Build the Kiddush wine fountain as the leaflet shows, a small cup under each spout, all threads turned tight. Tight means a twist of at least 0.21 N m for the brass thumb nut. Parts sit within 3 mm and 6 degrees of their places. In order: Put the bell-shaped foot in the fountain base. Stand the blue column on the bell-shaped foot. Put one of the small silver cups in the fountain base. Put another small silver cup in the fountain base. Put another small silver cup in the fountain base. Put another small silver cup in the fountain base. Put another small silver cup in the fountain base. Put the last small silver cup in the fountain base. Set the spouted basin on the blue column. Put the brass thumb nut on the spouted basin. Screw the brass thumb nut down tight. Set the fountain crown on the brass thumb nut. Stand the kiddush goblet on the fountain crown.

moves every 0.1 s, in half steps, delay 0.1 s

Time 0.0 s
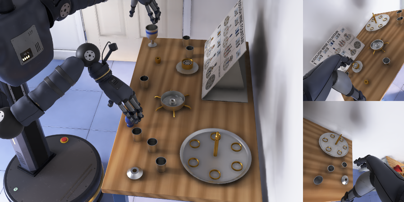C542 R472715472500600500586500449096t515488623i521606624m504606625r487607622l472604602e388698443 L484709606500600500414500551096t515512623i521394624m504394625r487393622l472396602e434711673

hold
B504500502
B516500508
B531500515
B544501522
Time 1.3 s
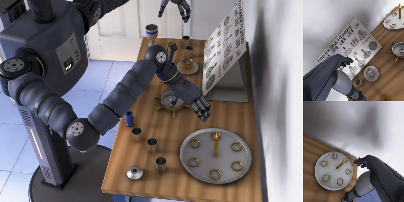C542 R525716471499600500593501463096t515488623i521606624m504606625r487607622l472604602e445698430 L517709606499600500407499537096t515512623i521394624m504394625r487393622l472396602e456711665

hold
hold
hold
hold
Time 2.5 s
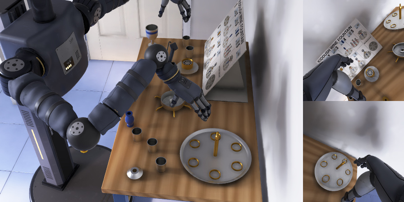C542 R524715471500600500593500463096t515488623i521606624m504606625r487607622l472604602e446698430 L517709606500600500407500537096t515512623i521394624m504394625r487393622l472396602e457711664

L500504490e505508496
L502504484494502501500e506510495
L502506477492504501500e507514493
L500506470492506501500e511516491
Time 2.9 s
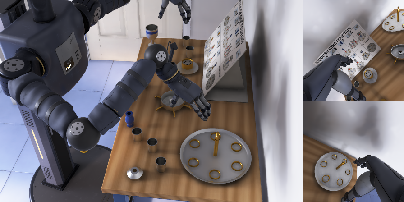C542 R524715471500600500593500463096t515488623i521606624m504606625r487607622l472604602e446698430 L517709603499600497408501539096t515512623i521394624m504394625r487393622l472396602e458712664

L499508464490508503500e521520485
L499506457489510502500e522522484
L499506450486512502500e524524480
L497504443486514502500e526522477
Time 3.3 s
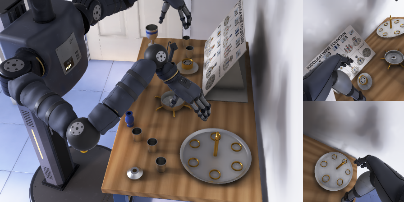C542 R524715471500600500593500463096t515488623i521606624m504606625r487607622l472604602e446698430 L517711594497599489411502545096t515512623i521394624m504394625r487393622l472396602e461716661

L494502436484516501500e530522472
L490500429484518501500e535522469
L489496420484520501500e543520465
L485492415487522501500e548514461
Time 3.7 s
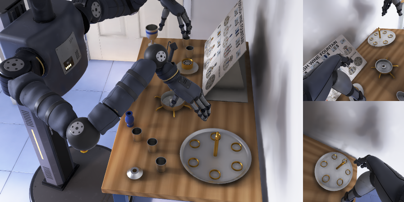C542 R524715471500600500593500463096t515488623i521606624m504606625r487607622l472604602e446698430 L515711580494598479417506555096t515512623i521394624m504394625r487393622l472396602e468720656

L480488411488524499500e551508458
L474484410488526499500
L468482408490528497500
L463480409492528497500e555488451
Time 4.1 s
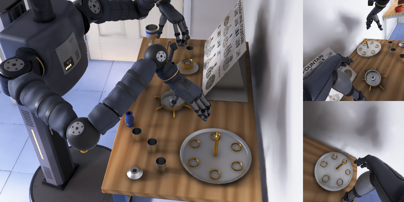C542 R524715471500600500593500463096t515488623i521606624m504606625r487607622l472604602e446698430 L510709561490596473428512569096t515512623i521394624m504394625r487393622l472396602e479721647

L456478411495530496500e554478453
L452480416498530496500e552470452
L449482421499530494500e550466452
L446484428502528494500e547460452
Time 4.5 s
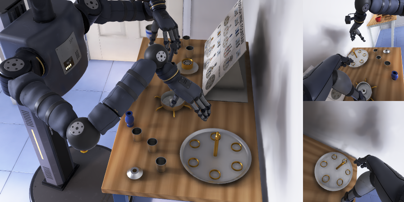C542 R524715471500600500593500463096t515488623i521606624m504606625r487607622l472604602e446698430 L501704542487596474445515582096t515512623i521394624m504394625r487393622l472396602e491717636

L444486434505526494500e544454453
L445492443507524490500e538448458
L448496452509524491500e531446464
L451500459510520490500e527446466
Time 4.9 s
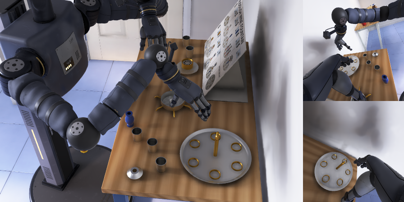C542 R524715471500600500593500463096t515488623i521606624m504606625r487607622l472604602e446698430 L490702530488597480461514591096t515512623i521394624m504394625r487393622l472396602e500707626

L456502465511518491500e524446463
L460506473511516491500e518448469
L467508481511514491500e512448474
L472508484509510491500e510452480
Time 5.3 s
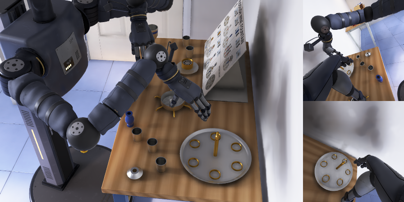C542 R524715471500600500593500463096t515488623i521606624m504606625r487607622l472604602e446698430 L480703523493599491476507597096t515512623i521394624m504394625r487393622l472396602e505695618

L477508488509508491500e507460483
L483508493509506494500e504466481
L487506493508506496500e502468487
L491506496505504496500e501480491
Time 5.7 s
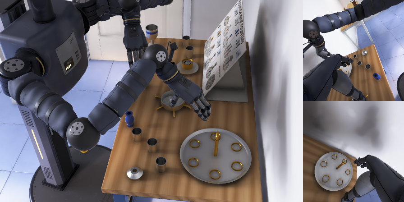C542 R524715471500600500593500463096t515488623i521606624m504606625r487607622l472604602e446698430 L476705521498600498482502598096t515512623i521394624m504394625r487393622l472396602e507686613

L494504498502502497500e501488496
hold
hold
hold
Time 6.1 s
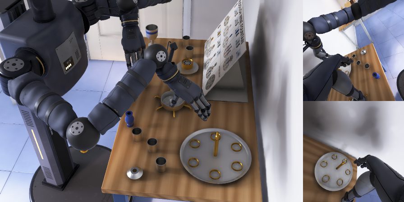C542 R524715471500600500593500463096t515488623i521606624m504606625r487607622l472604602e446697430 L475706520500600500484500599096t515512623i521394624m504394625r487393622l472396602e507683612

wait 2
Li501500500r500508501l500501501
Li502500500m501500500r500538496l502520507
Li502500500m502500500r502562471l505552498
Lr502552451l507561471
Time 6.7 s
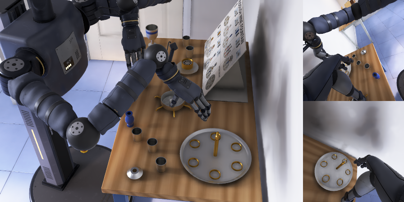C542 R524715471500600500593500463096t515488623i521606624m504606625r487607622l472604602e446698430 L475706520500600500484500599096t515512623i523395624m505394625r487421620l473410608e507683612

Lr503524452l505539452
Lr501504474l502512465
Ll500499484
Lr500500498
